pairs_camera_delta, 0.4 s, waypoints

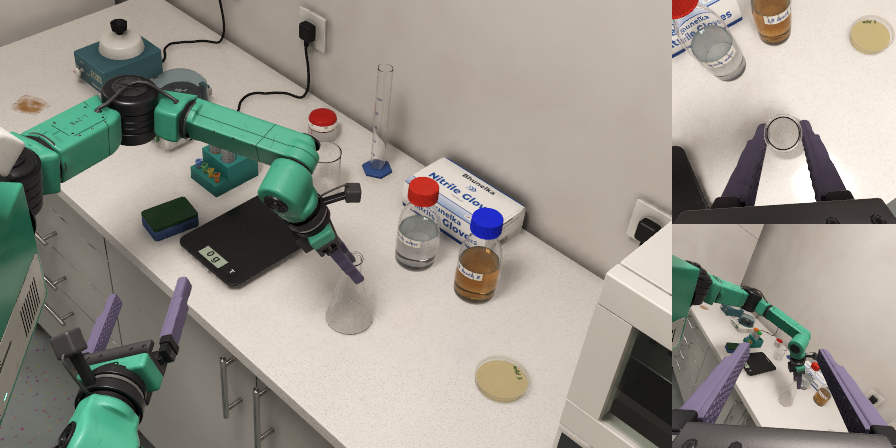R -217 85 1090, 7 -60 79, 93 -24 -27, 80. L 28 73 1596, 46 56 69, 28 64 -71, 36. Camera 2145, 4 -75 -66

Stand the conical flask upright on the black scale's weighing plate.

R: position x=+0 y=+0 z=+0 rotation rx=+0.0 ry=+0.0 rz=+0.0 | L: position x=+0 y=-15 z=-12 rotation rx=+0.3 ry=-0.7 rz=+0.0 grip=-7
